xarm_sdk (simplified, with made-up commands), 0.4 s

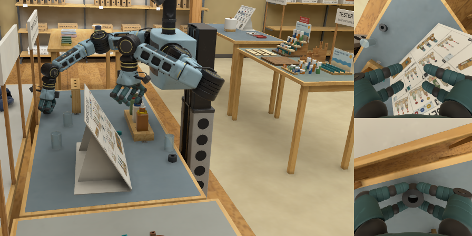R 614 -195 10, 14 0 -99, -24 -97 -3, 11, tips 19 -14 107, 19 13 107, -19 14 109, -19 -14 108. L 289 409 249, 0 0 -100, 75 66 0, 33, tips 19 25 109, 19 -25 109, -19 -24 109, -19 25 109. Base. Camera 485 1773 728, -25 -90 -35, -97 25 5
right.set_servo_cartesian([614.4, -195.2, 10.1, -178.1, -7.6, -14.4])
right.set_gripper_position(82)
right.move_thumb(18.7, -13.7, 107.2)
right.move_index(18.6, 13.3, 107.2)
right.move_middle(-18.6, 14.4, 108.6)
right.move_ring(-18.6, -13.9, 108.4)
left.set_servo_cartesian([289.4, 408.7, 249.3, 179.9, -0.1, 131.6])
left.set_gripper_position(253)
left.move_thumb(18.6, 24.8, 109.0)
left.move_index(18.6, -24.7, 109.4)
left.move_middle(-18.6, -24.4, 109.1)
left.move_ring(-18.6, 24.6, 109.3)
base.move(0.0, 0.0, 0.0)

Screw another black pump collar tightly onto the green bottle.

right.set_servo_cartesian([594.4, -188.0, 107.0, -181.0, -5.1, 14.6])
right.set_gripper_position(0)
right.move_thumb(18.6, -7.8, 103.6)
right.move_index(18.6, 5.3, 102.2)
right.move_middle(-18.6, 4.1, 100.7)
right.move_ring(-18.6, -4.0, 101.0)
left.set_servo_cartesian([289.3, 408.7, 249.3, 179.8, 0.0, 131.6])
left.set_gripper_position(255)
left.move_thumb(18.6, 24.9, 109.0)
left.move_index(18.6, -24.5, 109.3)
left.move_middle(-18.6, -23.9, 109.4)
left.move_ring(-18.6, 24.8, 109.4)
